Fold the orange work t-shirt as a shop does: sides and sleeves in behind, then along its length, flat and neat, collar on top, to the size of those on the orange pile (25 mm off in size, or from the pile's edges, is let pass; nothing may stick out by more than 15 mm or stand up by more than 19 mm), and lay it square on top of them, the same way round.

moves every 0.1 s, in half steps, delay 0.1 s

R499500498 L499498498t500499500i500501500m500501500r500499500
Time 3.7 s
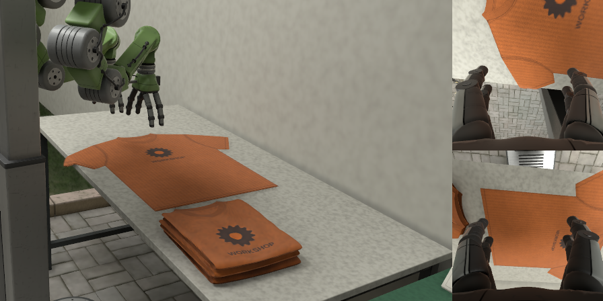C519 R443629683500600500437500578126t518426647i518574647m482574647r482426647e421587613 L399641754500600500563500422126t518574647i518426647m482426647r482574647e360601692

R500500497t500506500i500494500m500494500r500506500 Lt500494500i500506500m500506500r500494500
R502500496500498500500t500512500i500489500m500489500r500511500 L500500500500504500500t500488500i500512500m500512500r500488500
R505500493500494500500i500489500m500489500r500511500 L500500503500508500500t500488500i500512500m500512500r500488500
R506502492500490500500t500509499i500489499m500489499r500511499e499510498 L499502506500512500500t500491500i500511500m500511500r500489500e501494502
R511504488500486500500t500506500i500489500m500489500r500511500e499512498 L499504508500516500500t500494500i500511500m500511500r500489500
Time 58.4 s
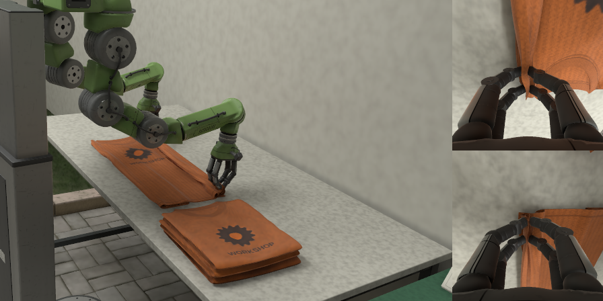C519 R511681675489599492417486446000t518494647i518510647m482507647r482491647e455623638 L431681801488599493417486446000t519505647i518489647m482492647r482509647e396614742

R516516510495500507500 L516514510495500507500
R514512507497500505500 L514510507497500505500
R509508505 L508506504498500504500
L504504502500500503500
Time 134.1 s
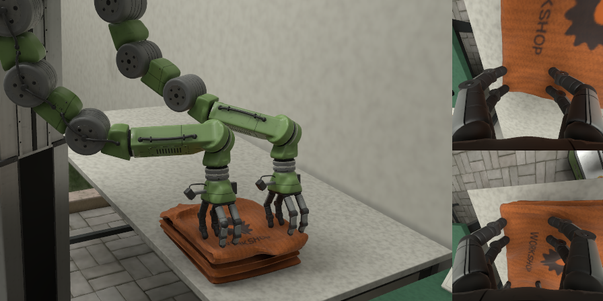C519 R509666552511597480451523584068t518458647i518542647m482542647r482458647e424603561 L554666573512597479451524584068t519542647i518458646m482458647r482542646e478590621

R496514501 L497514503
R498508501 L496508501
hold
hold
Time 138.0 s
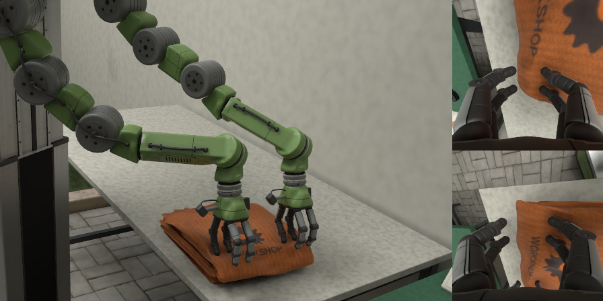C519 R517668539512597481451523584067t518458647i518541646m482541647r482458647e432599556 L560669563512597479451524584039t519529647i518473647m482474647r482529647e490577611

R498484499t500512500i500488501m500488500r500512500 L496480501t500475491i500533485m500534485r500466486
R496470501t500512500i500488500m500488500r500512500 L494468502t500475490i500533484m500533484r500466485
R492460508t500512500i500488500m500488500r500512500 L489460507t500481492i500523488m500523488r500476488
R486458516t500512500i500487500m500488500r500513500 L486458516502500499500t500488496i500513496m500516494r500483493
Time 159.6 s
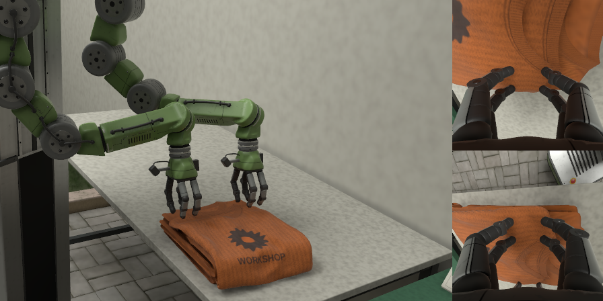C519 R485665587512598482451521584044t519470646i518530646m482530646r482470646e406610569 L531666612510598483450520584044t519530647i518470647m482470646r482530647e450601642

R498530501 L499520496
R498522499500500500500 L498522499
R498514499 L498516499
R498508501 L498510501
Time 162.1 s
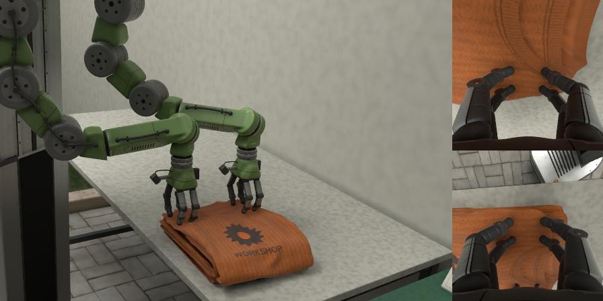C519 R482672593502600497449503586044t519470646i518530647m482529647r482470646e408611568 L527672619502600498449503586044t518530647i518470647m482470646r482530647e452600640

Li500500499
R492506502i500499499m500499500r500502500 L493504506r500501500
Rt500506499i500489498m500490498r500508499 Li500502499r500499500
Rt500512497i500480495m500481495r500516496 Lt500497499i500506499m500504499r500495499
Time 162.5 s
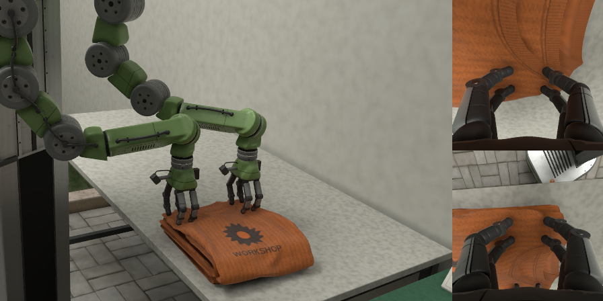C519 R481672594502600499449501586048t519469646i518533647m482532647r482469646e408611568 L527672619501600500449501586047t519531647i518469646m482470646r482532647e452600640

Rt500516496i500477493m500477493r500521494 Lt500492498i500511498m500510498r500490498
Rt500513497i500485496m500485496r500515496 Lt500489498i500515497m500514497r500486497
Rt500507500i500495500m500495500r500506500 Li500512498
R496502501i500501503m500502503r500499503 Li500506499m500505499r500494499
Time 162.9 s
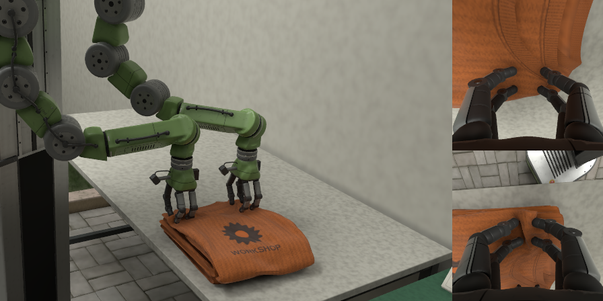C519 R481672594501600499449501586016t519480644i518512642m482511641r482487641e408611568 L527672620501600500449500586029t519524645i518480644m482479644r482522645e452600640

Rt500502501i500503503m500504503r500496503 Li500501501m500501501r500499501
Lt500498500
Ri500502501m500502501r500497501 Lt500499501i500498502m500498502r500502502
Rt500501501i500502501m500503501r500497502 Li500498501r500502501
Ri500503501r500497502
Rm500503501r500497501
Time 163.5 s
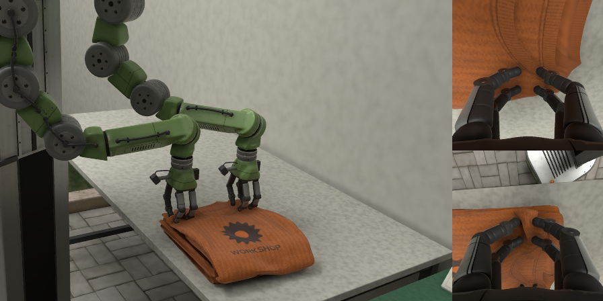C519 R481672594501600499449501586021t519480646i518517646m482516645r482483646e408611568 L526672620501600500449500586024t519521646i518482645m482481645r482520646e452600640

Li500498501m500499501
Lr500502501
Rr500498501 Lt500500501m500498501
Rm500501501r500498501
Rt500502500i500499500m500499500r500500501 Lt500498500i500501500m500501500r500499500
Rt500509497i500488496m500488496r500511496 Lt500490497i500512496m500512496r500487496
R496504501t500518493i500476490m500476489r500523490 Lt500481492i500525489m500525489r500474489
R496502501t500526488i500467482m500467482r500532482 Lt500474488i500533482m500534482r500466482
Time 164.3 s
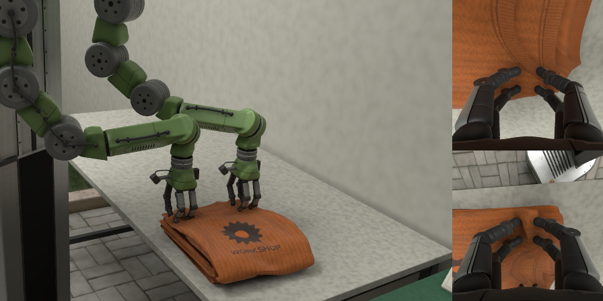C519 R481672594501600499449501586015t519482646i518513645m482512644r482487644e408611568 L526672620500600500449500586015t519517645i518486644m482485645r482515645e452600640

Rr500525486 L498498501500500500500t500480490i500527485m500527485r500473485
Rt500520491i500477487m500475486r500525486 Lt500485493i500520489m500522488r500478488
Lt500485493i500520490
Lt499484492i500520489m500522488
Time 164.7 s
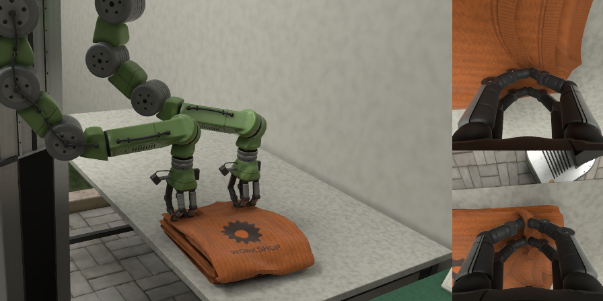C519 R481672594501600500449501586000t519490644i518506642m482506642r482492642e408611568 L527673620500600500449500586000t519507642i518497640m482495641r482505641e452600640

Rt500520490i500475486m500474485r500527485 L498498499t499483492i500521488m500523487r500477487
Ri500475485 Li500522487r500476486
Lt500482491m500524486
Rt500521489m500473484 Li500523486r500475485
Ri500474485 Lt500482490m500525485
Li500524486
Rr500528484 Lt500481490r500474485
Ri500474484 Lm500525485
Li500524485
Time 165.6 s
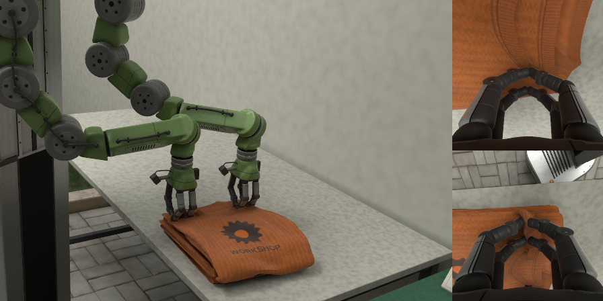C519 R481672594501600500449501586000t519490645i518506643m482506643r482492644e408611568 L526673620500600500449500586000t518506644i518497642m482495643r482505643e452600640

Rm500472483r500528483 Lt500480489i500525484m500526484r500473484
Lm500527484
hold
Li500526484r500473483
Lt500480488m500527483
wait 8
L498492501t500481489i500524485m500526484r500474484
L498486499t500495496i500509495m500510494r500489494
L498484499t500516501i500483503m500485502r500515502
L498484499t500523502i500468504m500470503r500530503
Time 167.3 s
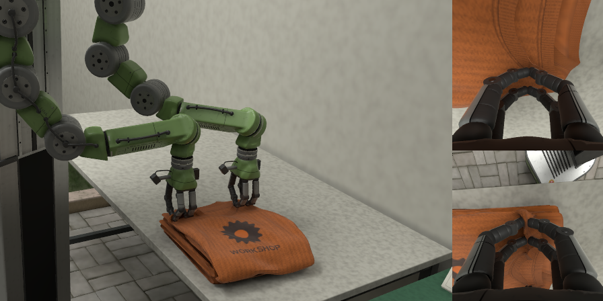C519 R481672594501600500449501586000t519490645i518506643m482506643r482492644e408611568 L526671620500600500449500586000t518508644i518497642m482495643r482505644e452600640

L498486499t500522502i500468504m500470503r500530503
L497490497t500518501
L497494497
Lr500503500
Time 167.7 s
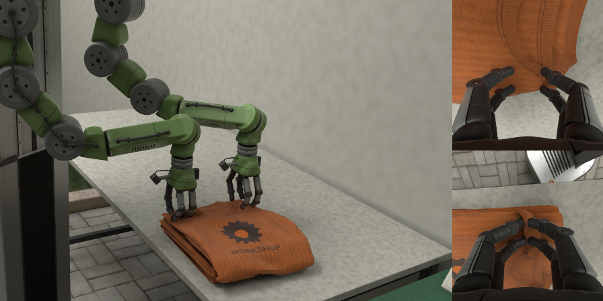C519 R481672594501600500449501586000t519490645i518506643m482506643r482492644e408611568 L526669619500600500449500586051t518533646i518466646m482466646r482534646e452599640

L498498499
hold
L497498497
hold
hold
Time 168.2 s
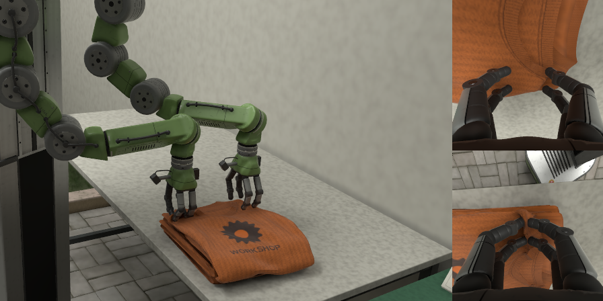C519 R481672594501600500449501586000t519490645i518506643m482506643r482492644e408611568 L526669619500600500449500586056t518536646i518465646m482464646r482536646e452599640

L498498499
hold
L498500499
L498504499
L498508499
L498510501
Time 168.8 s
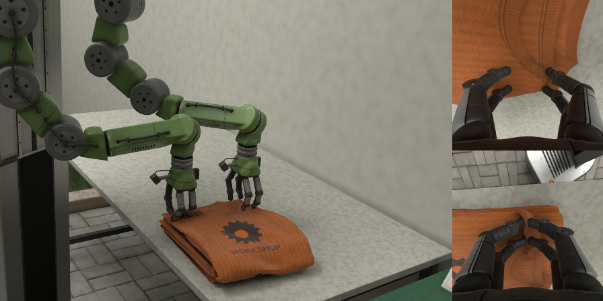C519 R481672594501600500449501586000t519490645i518506643m482506643r482492644e408611568 L526670619500600500449500586056t518536646i518465646m482464646r482536646e452599640

L498510501
L498510501
L498510499
L498508499
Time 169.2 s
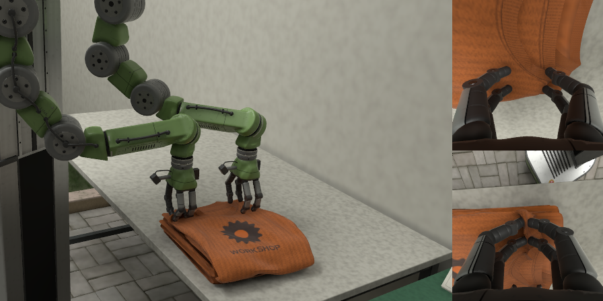C519 R481672594501600500449501586000t519490645i518506643m482506643r482492644e408611568 L526672619500600500449500586056t518536646i518465646m482464646r482536646e452600640

L498506501
hold
L496504501i500499501m500500501
Li500498501
hold
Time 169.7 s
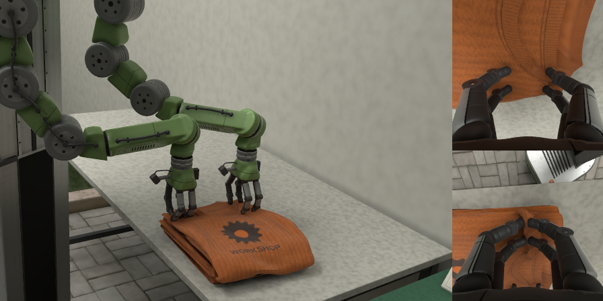C519 R481672594501600500449501586000t519490645i518506643m482506643r482492644e408611568 L526672619501600499449501586056t518536646i518465646m482464647r482536646e452600640

hold
L498506499500500500500t500498500i500502501m500503500r500497500
L499506498498500499500t500495500i500504500m500505500r500495500
L499508496498500499500i500505500m500505500
L499508496498500499500t500496500i500505500m500505500
L500508494t500496500m500505500r500500501
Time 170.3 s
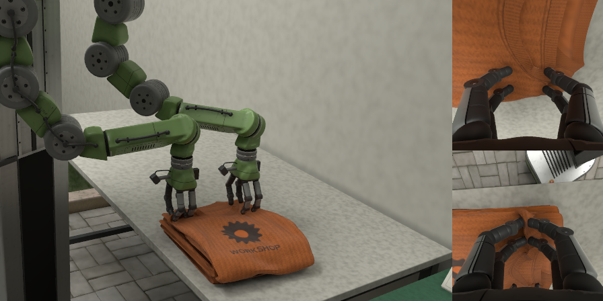C519 R481672594501600500449501586000t519490645i518506643m482506643r482492644e408611568 L527672618502600498449503586049t518533646i518468646m482468647r482536646e452600640

Lt500496500i500505500m500505500
L500510494t500495500m500505500
L500510494t500495500i500504500m500505500r500499500
Li500504500m500505500r500499500
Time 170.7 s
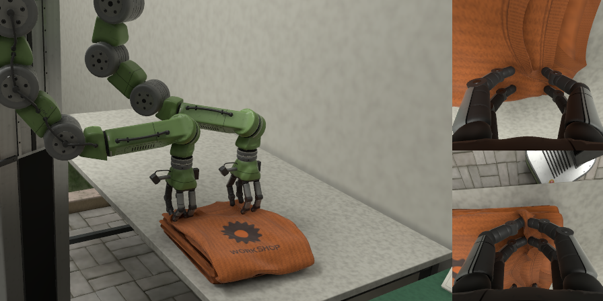C519 R481672594501600500449501586000t519490645i518506643m482506643r482492644e408611568 L527672617502600498449503586041t518529646i518472646m482473647r482540647e453600640

L499510496t500495500i500504500m500505500r500499500
L498508494t500495500i500504500m500506499r500499500
L498508494i500504500r500499500
L498508494t500495500i500504501m500506500r500499501
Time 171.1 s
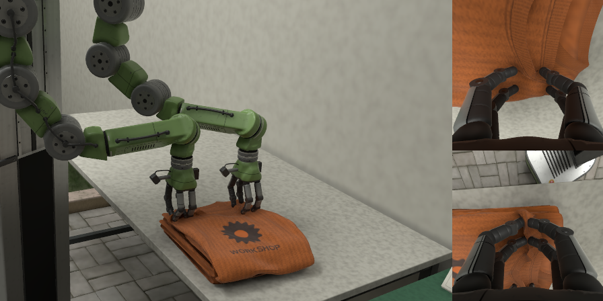C519 R481672594501600500449501586000t519490645i518506643m482506643r482492644e408611568 L528672616502600498449503586033t518525647i518476646m482478647r482543646e454600639

L500508494t500499499r500499500
L500510494i500504500m500504500r500499500
L500510494i500505500m500505500r500499500
L498508494t500499500i500505500m500505500r500499500
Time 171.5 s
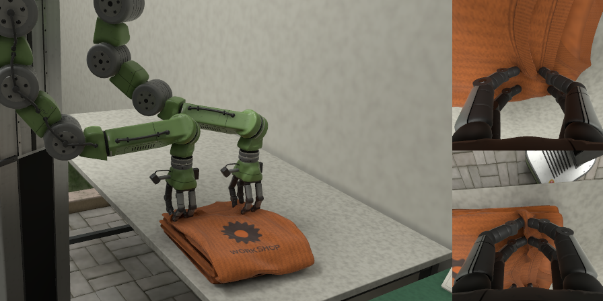C519 R481672594501600500449501586000t519490645i518506643m482506643r482492644e408611568 L528672615502600498449503586030t518526646i518480646m482483647r482546646e455600639

L498508494t500501500m500505500
L499508496t500501500i500504500m500505500r500498500
L499508496i500504501m500505500r500498501
Li500504501m500505500r500498501
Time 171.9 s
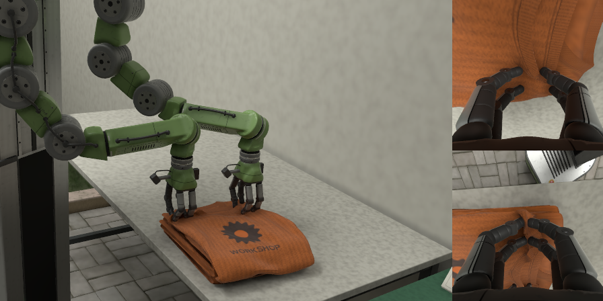C519 R481672594501600500449501586000t519490645i518506643m482506643r482492644e408611568 L529672614502600498449503586027t518528647i518485646m482488647r482548646e455600638

Lt500499500i500504501m500505500r500498501
Li500505500m500506500r500499501
Li500505500m500506500
Li500506500m500506500
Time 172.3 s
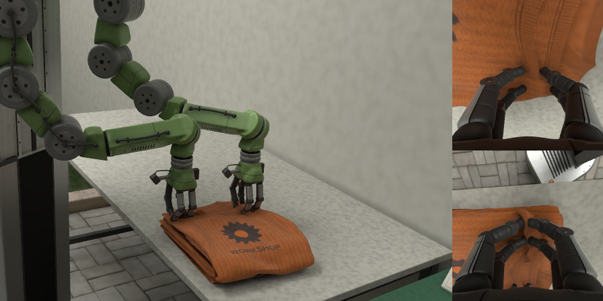C519 R481672594501600500449501586000t519490645i518506643m482506643r482492644e408611568 L529672614502600497449503586024t518529647i518489647m482493647r482551646e455600638

L494510502i500506500m500507499r500499500
Li500506499r500499500
Lt500494499i500509496m500510496r500490501
Lt500483495i500522488m500521487r500474498
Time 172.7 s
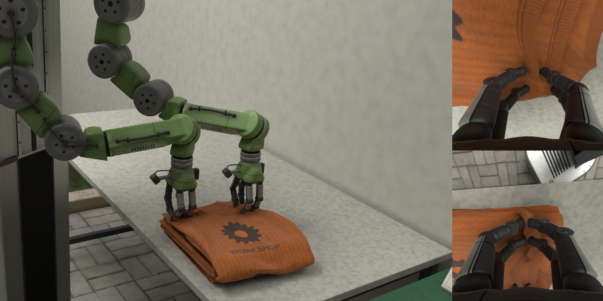C519 R481672594501600500449501586000t519490645i518506643m482506643r482492644e408611568 L529672614502600497449504586020t518528647i518492647m482499646r482551646e455600638

Lt500474490i500533478m500531477r500459493
Lt500476490i500531479m500528479r500456491
Lt500478491i500527482m500517488r500467491
L498504499m500512493
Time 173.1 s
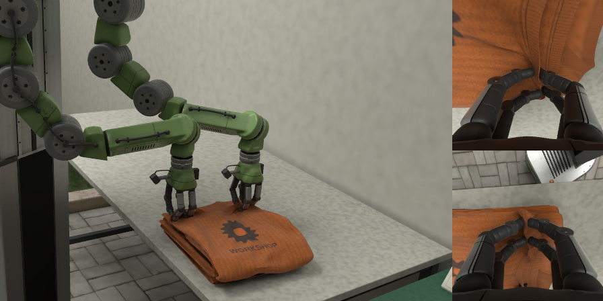C519 R481672594501600500449501586000t519490645i518506643m482506643r482492644e408611568 L529673614502600498449503586000t518518645i518504642m482519635r482531645e455600638

L498502499t500478491i500527482m500512492r500472492
Lt500477490i500528481
Lm500512491r500471491
Lt500476489i500528480
Lm500512490r500471490
L498502499i500528479
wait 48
R496498499 L496498501
R496492499 L494492502
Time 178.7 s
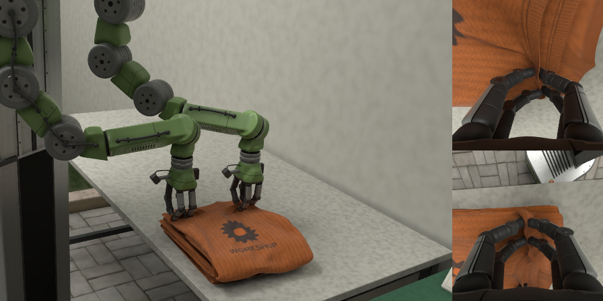C519 R481672594501600500449501586000t519490645i518506643m482506643r482492644e408611568 L529672614502600497449503586000t518519645i518505643m482519636r482531646e455600638

R494484502 L495484504r500471490
R495478504 L494474508502500501500t500475489
R492474508 L489470511
R491470511 L488468516r500471490
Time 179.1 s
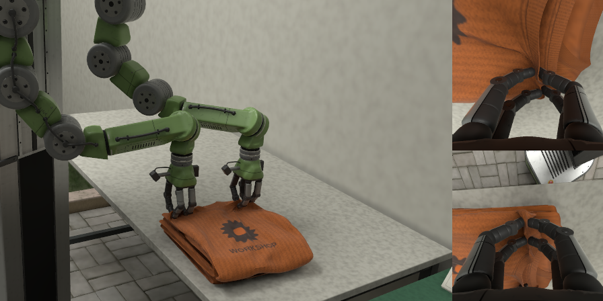C519 R480669595501600500449500586000t519490645i518506643m482506643r482492644e407610568 L528669615501600498449502586000t518519646i518504643m482518636r482531646e454599639

R489472513 L485470521502502501500t500475488i500529479
R488474518 L484472525r500470490
R485478521 L483476528502500501500
R483478523501500502500 L481478530
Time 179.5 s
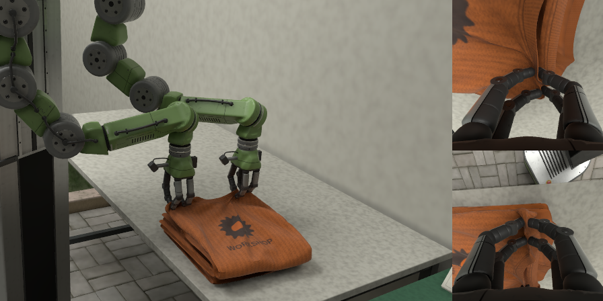C519 R478663598501600500449501586000t519490645i518506643m482506643r482492644e407609569 L525663620501600499450501586000t518519646i518504643m482518636r482530646e450597641

R483482523 L479482530r500471489
R485486523 L480488526t500474488
R488490516 L484492519
R490494509 L491496513
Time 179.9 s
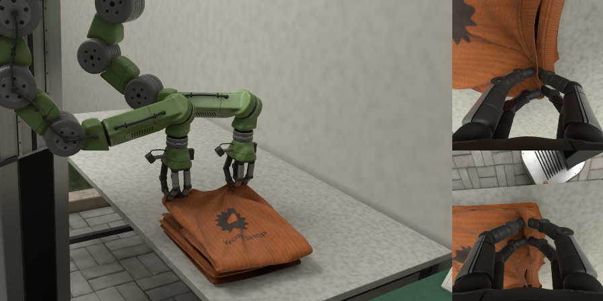C519 R476660603500600500449500586000t519490645i518506643m482506643r482492644e406609570 L522660626500600499449501586000t518519646i518504643m482518636r482530646e446597643

R495498504
L498498501r500470489
hold
hold
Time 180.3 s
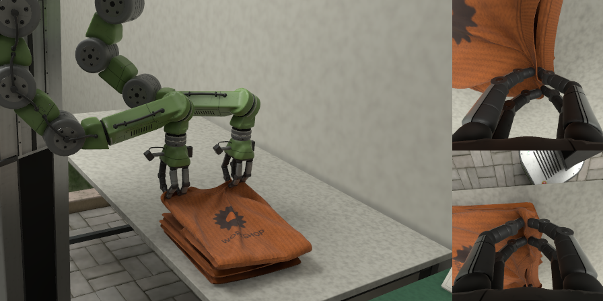C519 R475660604500600500449500586000t519490645i518506643m482506643r482492644e406609570 L521660627500600500449500586000t518519646i518504644m482518636r482530646e446597643

hold
L496498501
hold
hold
L498498499
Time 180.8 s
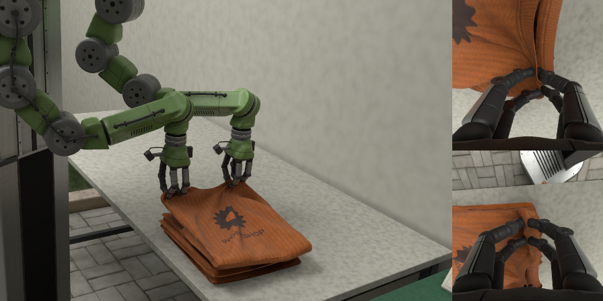C519 R475660604500600500449500586000t519490645i518506643m482506643r482492644e406609570 L521660627500600500449500586000t518519646i518504644m482517636r482530646e446597643

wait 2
B497502500
B492505500
B485508500
B479512500
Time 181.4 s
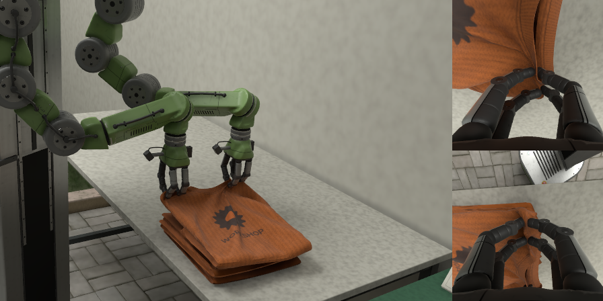C519 R474660606500600501449499586000t519490645i518506643m482506643r482492644e404609573 L520660629500600500449500586000t518519646i518504644m482517636r482530646e443597646

B474515500
B469518500
B464521500
B459524500
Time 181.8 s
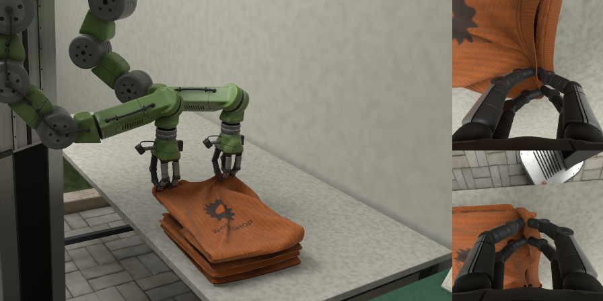C519 R465659619500600500449500586000t519490645i518506643m482506643r482492644e396609586 L511660642500600500449500586000t518519646i518504644m482517636r482530646e435597658

B455526500
B451528500
B447531500
B444533501
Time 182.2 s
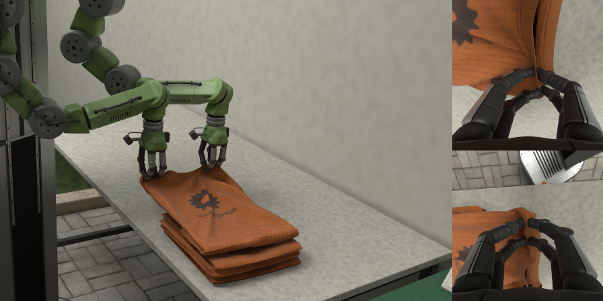C519 R453660638500600500449500586000t519490645i518506643m482506643r482492644e384609605 L499660662500600500449500586000t518519646i518504644m482517636r482530646e423597678

B441534501
B439535500
B436537500
B435538500
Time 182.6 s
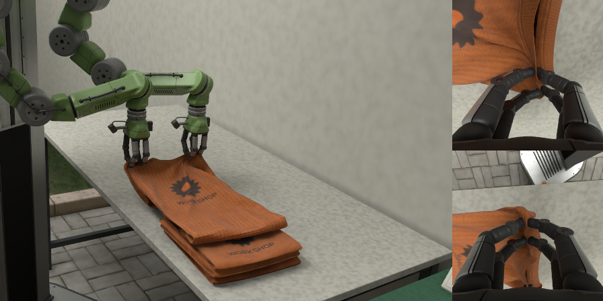C519 R436660664500600500449500586000t519490645i518506643m482506643r482492644e368609630 L483660687500600500449500586000t518519646i518504644m482517636r482530646e407597703

B435538500
B435538500
B435538500
B435538500
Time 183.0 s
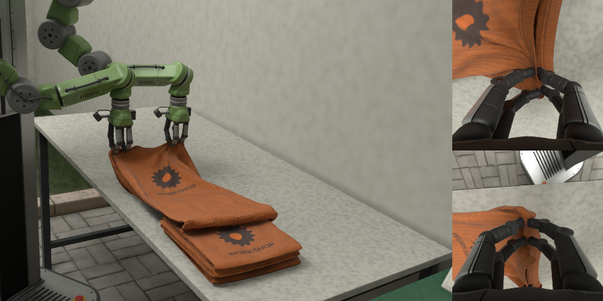C519 R419660691500600500449500586000t519490645i518506643m482506643r482492644e350609657 L465660714500600500449500586000t518519646i518504644m482517636r482530646e390597730

B437537500
B439535501
B441534501
B444532500
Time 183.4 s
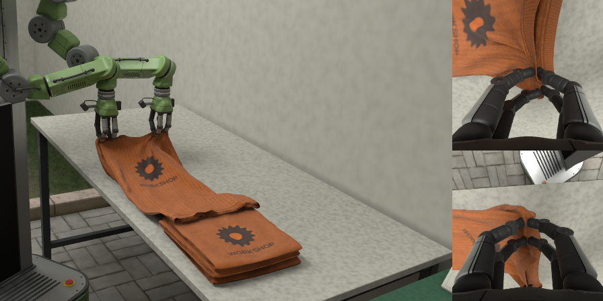C519 R405660713500600500449500586000t519490645i518506643m482506643r482492644e338609676 L451660736500600500449501586000t518519646i518504644m482517636r482530646e377597749

B447531500
B451528500
B455526500
B459524500
